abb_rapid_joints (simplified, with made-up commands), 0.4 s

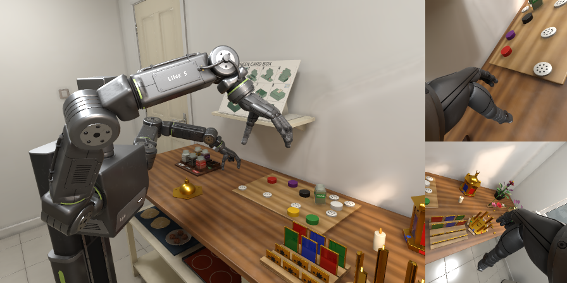R joints 151 15 -130 66 126 -73 36, 567 -107 1299, 0 0 -100, 100 0 0, 81, tips 13 -10 103, 18 89 104, 3 90 105, -11 90 102, -24 88 86. L joints 67 114 -78 109 78 -45 30, 358 588 944, 0 0 -100, -90 -43 0, 70, tips 13 2 105, 20 -80 106, 6 -80 106, -8 -34 56, -18 -33 50. Torso joints 672. Base. Camera 597 -741 1491, -23 93 -29, 97 22 -5
T_ROB_R: MoveAbsJ [150.9,15.4,-129.9,65.7,126.1,-72.7,36.4], v10, fine, tool0;
T_ROB_R: g_MoveTo 80.6;
T_ROB_R: Set_thumb [12.5,-10.3,103.3];
T_ROB_R: Set_index [17.8,89.0,104.3];
T_ROB_R: Set_middle [3.3,89.6,105.3];
T_ROB_R: Set_ring [-10.6,89.9,102.2];
T_ROB_R: Set_little [-23.7,87.8,85.8];
T_ROB_L: MoveAbsJ [66.7,114.0,-77.7,108.7,78.0,-44.8,29.6], v10, fine, tool0;
T_ROB_L: g_MoveTo 69.9;
T_ROB_L: Set_thumb [13.1,2.3,104.5];
T_ROB_L: Set_index [19.6,-80.4,105.7];
T_ROB_L: Set_middle [5.7,-80.1,105.6];
T_ROB_L: Set_ring [-8.0,-33.7,55.6];
T_ROB_L: Set_little [-17.6,-33.2,50.0];
Set_torso [672.4];
Set_base [0.0,0.0,0.0];

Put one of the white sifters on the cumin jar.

T_ROB_R: MoveAbsJ [151.0,15.4,-129.9,65.8,126.1,-72.7,36.5], v10, fine, tool0;
T_ROB_L: MoveAbsJ [65.0,103.2,-76.5,110.2,77.0,-42.9,23.9], v300, fine, tool0;
T_ROB_L: g_MoveTo 70.6;
T_ROB_L: Set_thumb [13.2,2.4,104.5];
T_ROB_L: Set_index [19.6,-80.3,105.7];
T_ROB_L: Set_middle [5.7,-80.3,105.6];
T_ROB_L: Set_little [-17.4,-33.2,50.1];
Set_base [0.0,-0.2,0.0];
